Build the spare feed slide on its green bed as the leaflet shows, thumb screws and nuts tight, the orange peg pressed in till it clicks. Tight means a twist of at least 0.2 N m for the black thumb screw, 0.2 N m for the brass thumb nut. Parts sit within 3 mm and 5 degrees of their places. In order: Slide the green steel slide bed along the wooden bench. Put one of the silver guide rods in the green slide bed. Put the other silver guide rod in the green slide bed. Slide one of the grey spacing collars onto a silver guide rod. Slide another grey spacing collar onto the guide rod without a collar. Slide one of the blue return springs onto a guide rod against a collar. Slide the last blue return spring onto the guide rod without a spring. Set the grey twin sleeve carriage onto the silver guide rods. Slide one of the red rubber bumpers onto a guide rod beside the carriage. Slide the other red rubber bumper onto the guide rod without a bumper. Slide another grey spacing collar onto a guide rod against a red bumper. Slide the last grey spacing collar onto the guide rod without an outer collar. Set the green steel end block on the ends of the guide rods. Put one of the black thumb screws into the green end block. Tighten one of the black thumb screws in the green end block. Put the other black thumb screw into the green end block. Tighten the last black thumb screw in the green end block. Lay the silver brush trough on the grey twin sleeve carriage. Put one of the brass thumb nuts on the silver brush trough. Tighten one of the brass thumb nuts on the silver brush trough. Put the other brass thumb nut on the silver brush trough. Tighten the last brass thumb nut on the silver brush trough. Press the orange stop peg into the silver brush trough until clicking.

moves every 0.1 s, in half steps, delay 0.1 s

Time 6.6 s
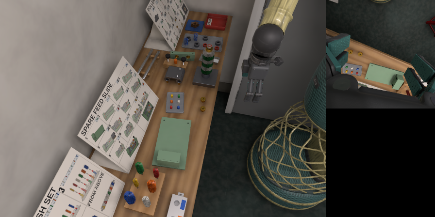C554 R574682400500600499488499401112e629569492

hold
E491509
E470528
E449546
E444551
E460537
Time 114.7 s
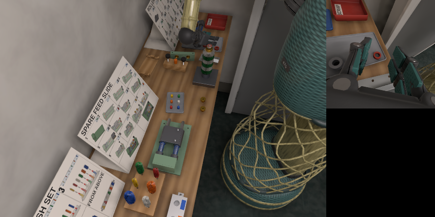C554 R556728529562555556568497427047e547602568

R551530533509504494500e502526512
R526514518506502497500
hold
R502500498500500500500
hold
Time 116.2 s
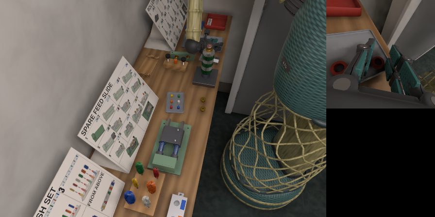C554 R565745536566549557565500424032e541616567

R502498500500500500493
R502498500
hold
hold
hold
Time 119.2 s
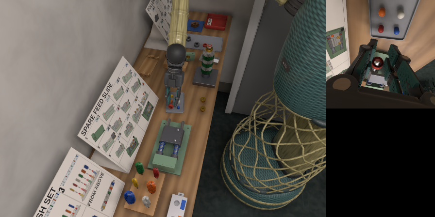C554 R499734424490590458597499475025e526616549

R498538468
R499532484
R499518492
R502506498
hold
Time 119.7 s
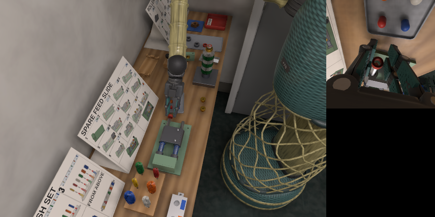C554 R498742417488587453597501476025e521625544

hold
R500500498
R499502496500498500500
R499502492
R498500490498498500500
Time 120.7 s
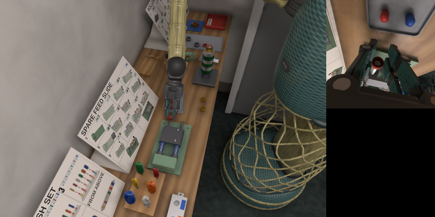C554 R498742415488587452597501477025e520626541

R500498500500500500493
hold
hold
hold
R502500498
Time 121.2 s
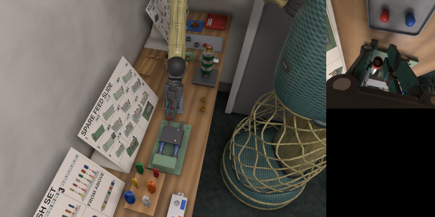C554 R497742415488587452597501477022e520625541

hold
hold
R501500496
R499500492
R498500488
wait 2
R499500494
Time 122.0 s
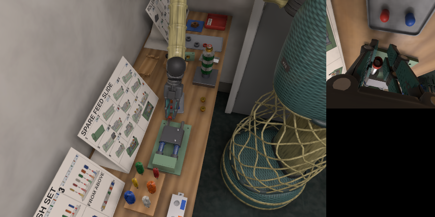C554 R497742415488587453597501477022e520625541

R501500496500498500510
hold
R501500496500500500497
R500500500500500500490
hold
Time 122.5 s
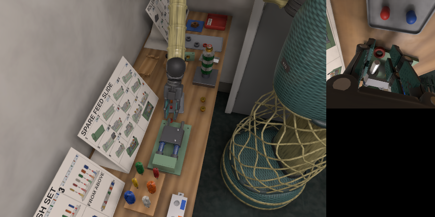C554 R497742414489587453597501477029e519625540

hold
hold
hold
hold
R500484502514502497500e492472479
R501470506531502494524e482438446
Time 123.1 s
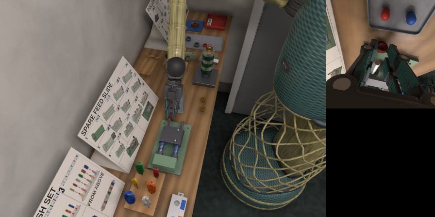C554 R497742415489588454597500477022e519625540

R501470506551502488500e471416402
R501480508564502484500e465420366
R501486508564502484500e467436360
R501486508557502487500e474456375
R503490506535502493500
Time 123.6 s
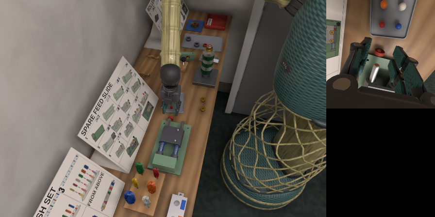C554 R498736417500600501597500475046e512607515

hold
hold
hold
hold
hold
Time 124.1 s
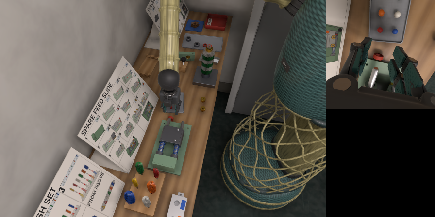C554 R498735417502599511597501475046e510604505

R500500498
R500502498
hold
hold
hold
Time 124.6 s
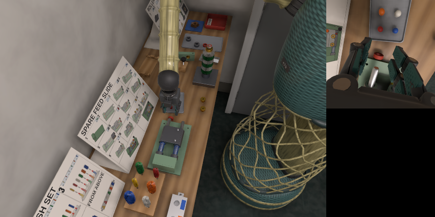C554 R498735417502599511597501475046e510604504

R502526502500498498500
R502552502e488534490
R502554500e488534490
R500536498e492524491
R500518500
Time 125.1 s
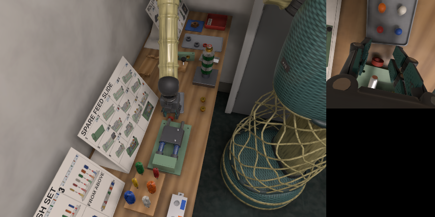C554 R498745417503599511597500476046e508610502

R500506500
R500502500
hold
R502500500500500500478
hold
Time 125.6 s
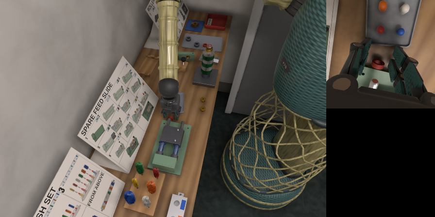C554 R498747417503599511597500476046e508611502

hold
hold
hold
hold
R500478500
R500458500
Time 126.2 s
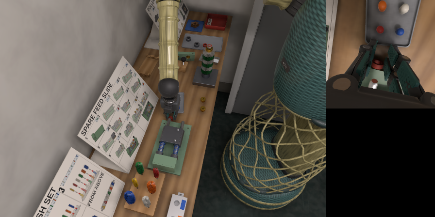C554 R498747417503599511597500476025e508611502

R501450496e509474517
R501460494e506482511
R499488492
R498514488
R499516492
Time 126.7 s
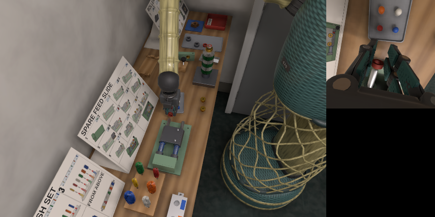C554 R498737416503599511597500476025e509606504

hold
hold
hold
hold
hold
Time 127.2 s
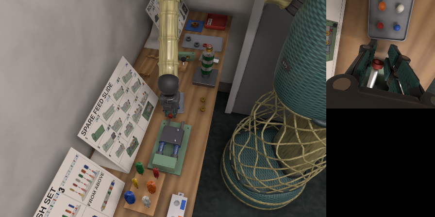C554 R498739415503599511597500476025e509607502

R500500498
R499502494
R498502490
R498502488
R498500488
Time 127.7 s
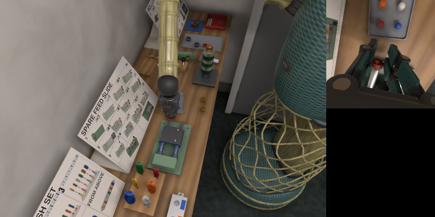C554 R498740414503599511597500476025e509607501

R498500490
R499500492
hold
hold
R500498498
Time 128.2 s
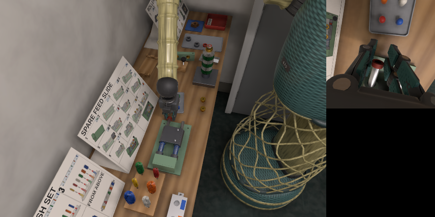C554 R497740412503599511597500476025e508608499

R499498496
hold
hold
R500498500500502502493
hold
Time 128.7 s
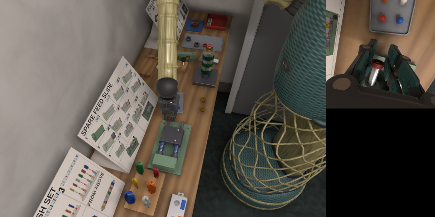C554 R497740411503599511597500476026e508608499

R502498500500500500500
hold
R500500500500500500504
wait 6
R500498500
hold
hold
R500498498
R499498494
